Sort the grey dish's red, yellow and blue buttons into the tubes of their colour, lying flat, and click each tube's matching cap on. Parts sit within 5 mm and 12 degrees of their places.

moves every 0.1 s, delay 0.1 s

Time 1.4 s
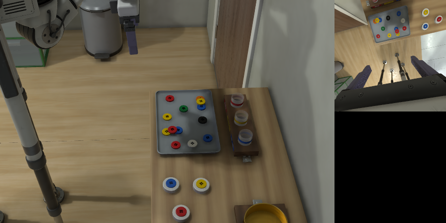C546 R477672480505600501504501400110e468642565

hold
R501500500
R503500500 B498501500
R505500500 B495502500
R506500500 B493503500
R508499500 B492503500
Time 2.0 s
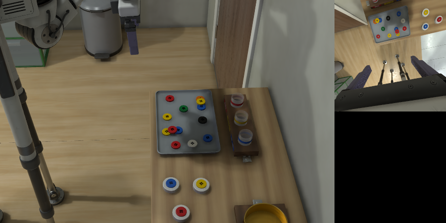C546 R478672480505600501504501400110e467642565

R511500501 B490503500
R513500501 B488504500
R513500501 B487505500
R514500501 B486506500
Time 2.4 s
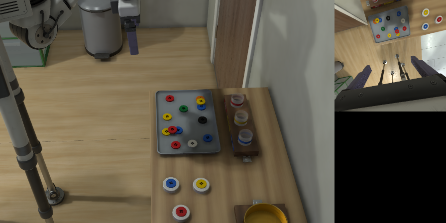C546 R478672480505600501504501400110e464643564

R516500501 B486506500
R516500500 B486505500
R515500500 B486505500
R515500501 B486505500
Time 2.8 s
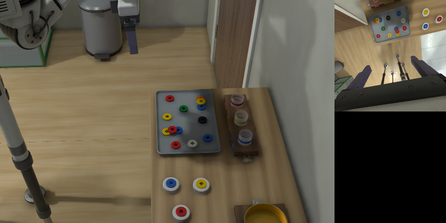C546 R478672480505600501504501400110e458644563

R514500501 B486505500
R513500500 B487505500
R512500500e505504497 B489505500
R510500501 B491504500
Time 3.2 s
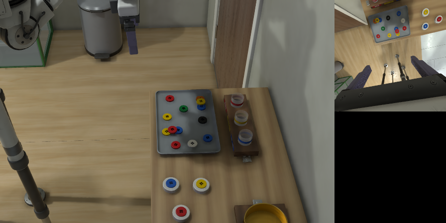C546 R477672480505600501504501400110e453644561

R509501501 B492503500
R507500500 B494502500
B496501500
hold
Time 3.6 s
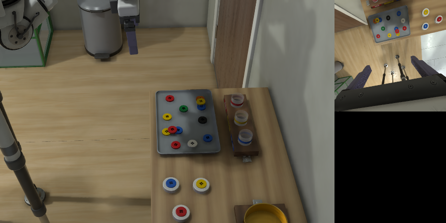C546 R477672480505600501504501400110e451646560

R501500500
R501500500
hold
hold
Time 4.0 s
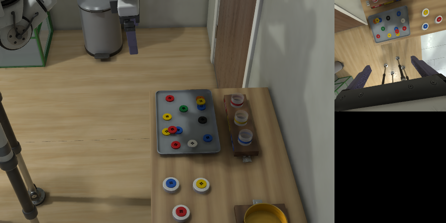C546 R478672480505600501504501400110e451645560

R506510496499502496460
R513521492499504491460
R521530488498506486460
R526534484498507484460
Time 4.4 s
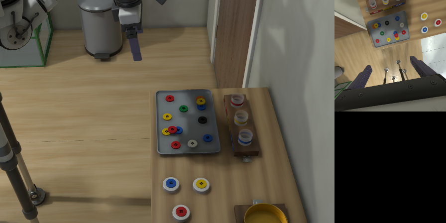C546 R481678478514599500500500400099e451647561

R528536482498507483460
R528537482497507482463e508520501
R527538483497508482500e507522503
R526539484497508482500e506522503
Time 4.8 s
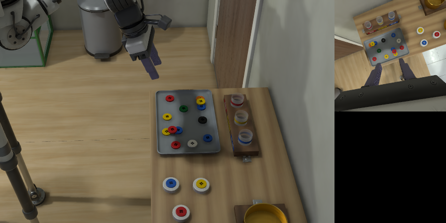C546 R493694471538592494489498401042e454654561

R524541486497507482500e505523504
R520542488497507482500e504525505
R513537492498506485500
R507529495498505489500
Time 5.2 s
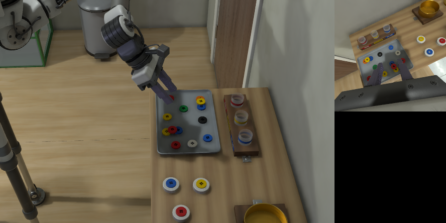C546 R502709465557581487479499402040e457664563

R503520497499504492500
R501512499499502495500
R500507500
R500503500500500499500
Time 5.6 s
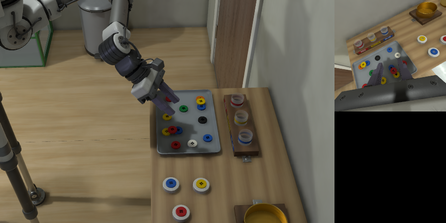C546 R504719464566573482474500404040e457670564

R500501500
hold
hold
R500514500
R500528501
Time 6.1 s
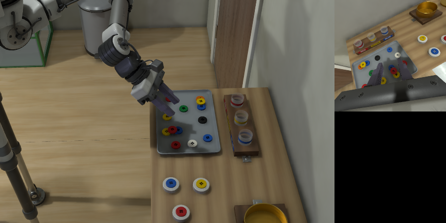C546 R504719464567572482474500404040e457671564

R500533501
R500529501
R500522500
R500514500
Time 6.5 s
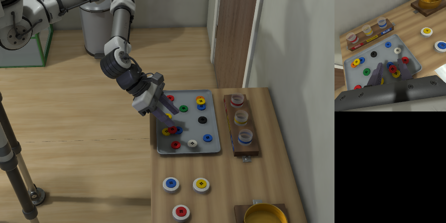C546 R504732464567572482474500404040e458679564

R500508500
hold
R500501500
hold
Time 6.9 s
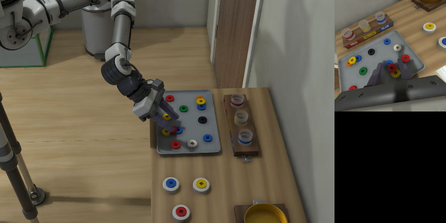C546 R504736464567572482474500403040e458681564

hold
R500508500e501501499
R500515500500500500482
R500513500
hold
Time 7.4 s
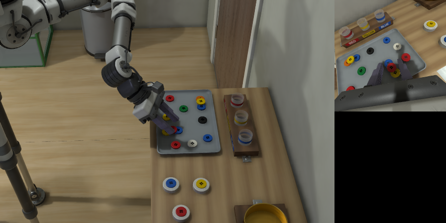C546 R504738464567572482474500403040e459682564

R500501501
hold
hold
R500500500500500500495
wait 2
R504491501
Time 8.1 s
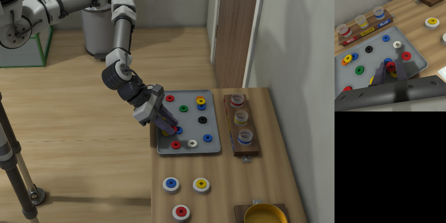C546 R504741464567572482474500403027e459683564

R510481505
R523475512500499500500
R535474518500498500500
R544477522e491485510
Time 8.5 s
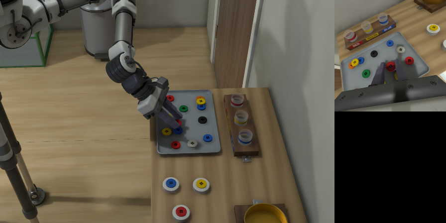C546 R509734467567572482474500403027e457679566

R547482524500498500500e493486507
R548486525
R548491525500498500500
R549495526500498499500
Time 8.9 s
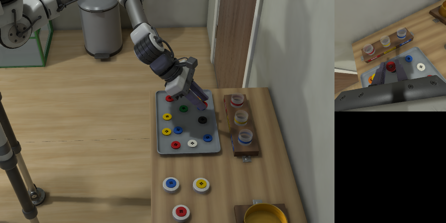C546 R529726477567573484477500403027e454674569

R548498525500498499500
R540502520500498500500
R529505515
R518507509500499499500
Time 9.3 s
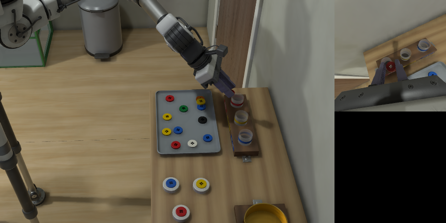C546 R547725487568572486479500402027e455675568

R510507506
R504505502
hold
R500501500
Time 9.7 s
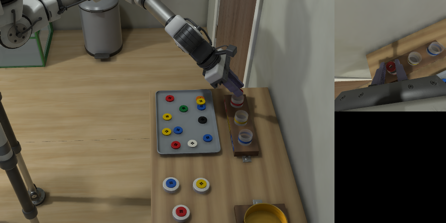C546 R554728490568572486481500402027e456678567

hold
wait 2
R499504498e502498497
R498508497
R499507498
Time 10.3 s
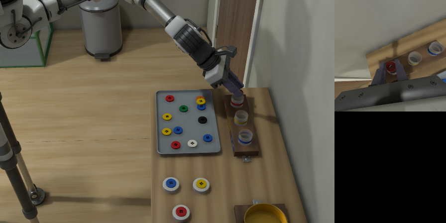C546 R554729490568572487481500402027e456678567

R500504500500500500514
R500502500
hold
hold
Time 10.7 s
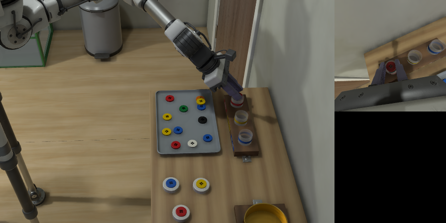C546 R554731490568572487481500402027e456678567

hold
hold
R498499500
R491493501
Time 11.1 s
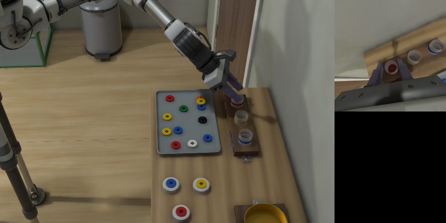C546 R554731490568572487481500402041e456678566

R483488503
R470490506
R461496507500500499500
R457505507
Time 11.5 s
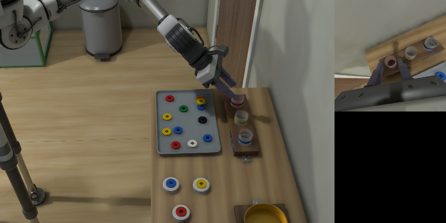C546 R546727491568572487481500402041e453676571

R459512506
R468517505500500500500
R480517503e491509509
R490515502500500500500e496507504
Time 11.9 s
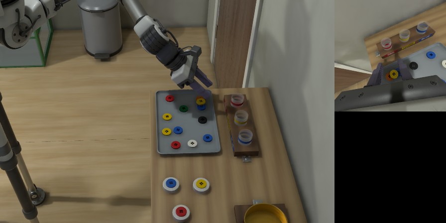C546 R529731493569571487481500402041e444679579

R496511501e499505501
R498507500e500504500
R499503500e499503501
R500501500e500501500
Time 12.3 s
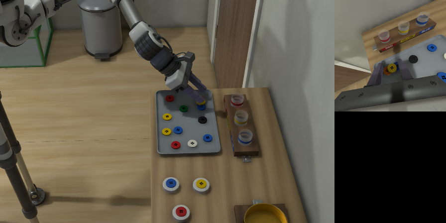C546 R526736494569571487481500402041e443681580

Re500500500
hold
hold
R501507500
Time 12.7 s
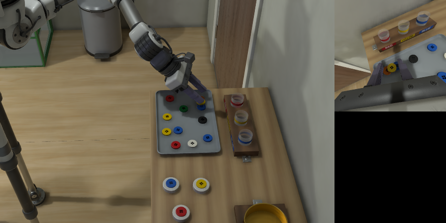C546 R526736494569571487481500402041e443682580

R501514500500500499482
R501512499
R500505500
R500501500
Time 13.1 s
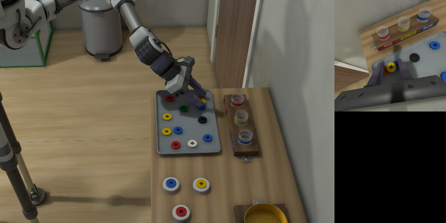C546 R527740494570570487481500402041e443685580

hold
hold
hold
hold
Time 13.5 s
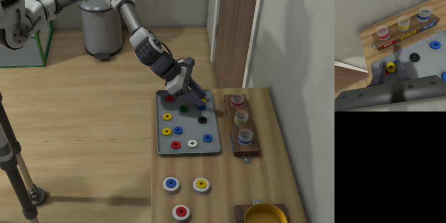C546 R527740494570570487481500402031e443685580

hold
R500500500500500500495
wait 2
R501492498
R505482495
R514475488
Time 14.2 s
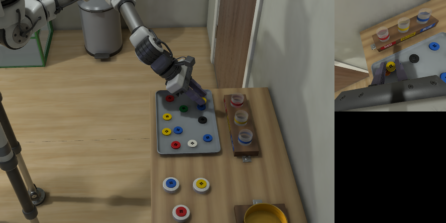C546 R527739493570570487481500402027e444684580

R524472480500501500500e520480480
R531476474
R534483471
R536490470
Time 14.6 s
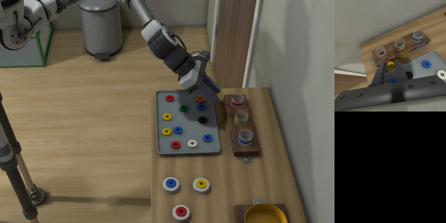C546 R538728484569571486480500402027e451677572

R535496471500501500500
R529502476
R521506482
R513508489
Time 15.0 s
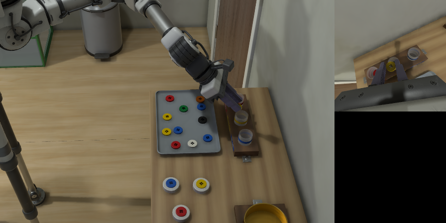C546 R552727473569571485479500402027e462678558

R506508495
R502506499
R500503499
R500501500
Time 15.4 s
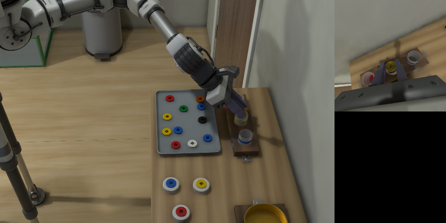C546 R555730471569571485479500402027e465680555

hold
hold
hold
R500502501
R500503501500500500514
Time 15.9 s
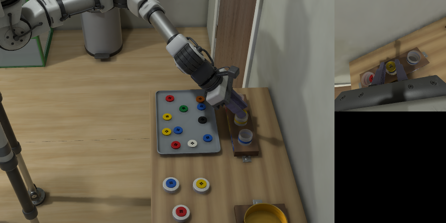C546 R555730471569571485479500402027e465680555

R500503501
hold
hold
R498499499
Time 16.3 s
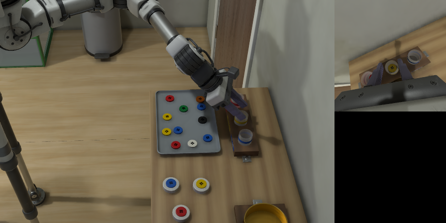C546 R555731471569571485479500402041e464681555

R492493496
R484488491e499491501
R473492485500500499500e499491501
R464499480e500497500
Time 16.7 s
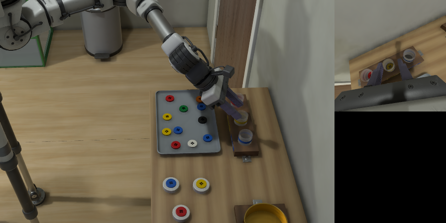C546 R551728469569571485479500402041e464679555

R461507478499500499500e502502496
R463513479
R472518484
R482518490
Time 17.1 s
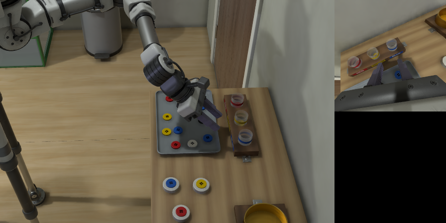C546 R535730460571569485479500402041e465679554

R490515495
R496510497
R499507499
R500504500
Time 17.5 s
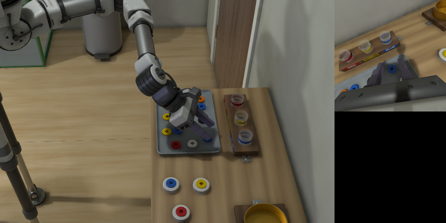C546 R530737457571569485479500402041e466683553

hold
hold
R499508500
R499515501500500499482
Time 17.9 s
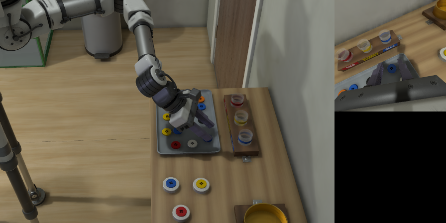C546 R530738457571569485479500402041e466684553

R500513501
R500506500
hold
hold
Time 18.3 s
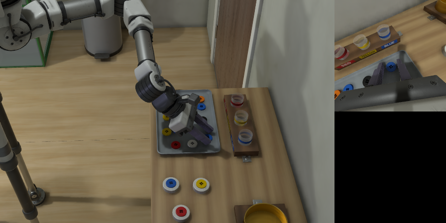C546 R530742458571569485479500402029e466687553

hold
hold
R500500500500500500495
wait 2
R502491500
R506480499500501500500
R517471496500502500500
